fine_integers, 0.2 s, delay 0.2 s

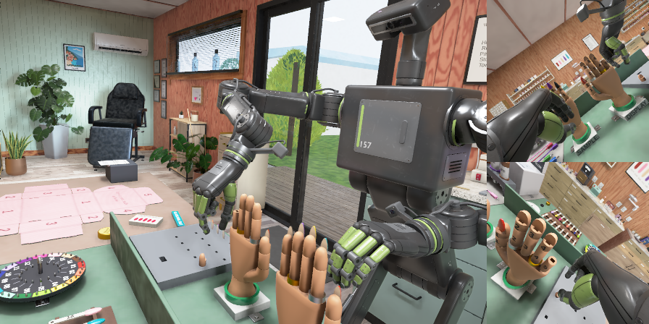R 541 -75 945, 1 0 -100, 100 9 1, 13, tips 15 27 125, 15 66 125, 7 43 74, -10 40 66, -21 39 60. L 451 177 940, 63 -19 -75, -72 21 -66, 8, tips 15 -36 124, 21 -58 125, 4 -58 125, -12 -58 122, -28 -60 109. Camera 858 461 1218, -57 -80 -21, -82 57 6
54084,-7453,94512,21139,23182,110,1263,1478,2722,12457,1484,6645,12506,666,4325,7379,-961,4033,6551,-2130,3883,5968,45136,17669,93993,-15577,20825,-7909,766,1475,-3579,12418,2100,-5844,12505,409,-5847,12532,-1246,-5848,12191,-2784,-6050,10901

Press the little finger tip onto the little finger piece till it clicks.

54910,-10687,89417,22524,21885,66,1245,1479,2727,12460,1467,6604,12501,659,4345,7393,-964,4035,6513,-2108,3884,5970,45138,17667,93994,-15573,20824,-7896,753,1455,-3549,12372,2098,-5851,12504,410,-5838,12595,-1248,-5844,12193,-2779,-6047,10903
